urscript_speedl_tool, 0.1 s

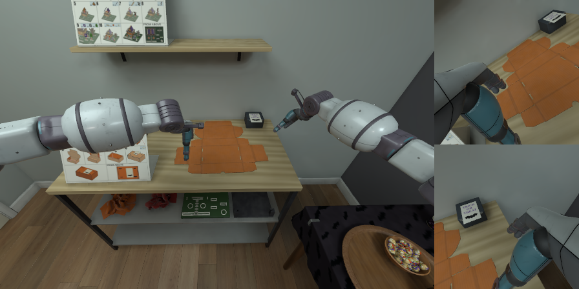R 343 519 761, -54 83 14, 59 26 76, 119, tips 21 -14 152, 30 130 154, 6 130 154. L -131 500 581, 0 100 0, 1 0 -100, 119, tips 22 14 152, 30 -130 154, 6 -130 154. Base. Camera 706, 0 65 76, 100 0 0

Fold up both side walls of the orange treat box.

speedl(in_tool([0.034, -0.037, 0.031, 0.09, -0.24, 0.70]), a=5) # right
rq_move(0) # right
set_thumb([0.000, 0.000, 0.000]) # right
set_index([0.000, 0.000, 0.000]) # right
set_middle([0.000, 0.000, 0.000]) # right
speedl(in_tool([0.000, 0.000, 0.000, 0.00, 0.00, 0.00]), a=5) # left
rq_move(0) # left
set_thumb([0.000, 0.000, 0.000]) # left
set_index([0.000, 0.000, 0.000]) # left
set_middle([0.000, 0.000, 0.000]) # left
set_base([0.000, 0.000, 0.00])
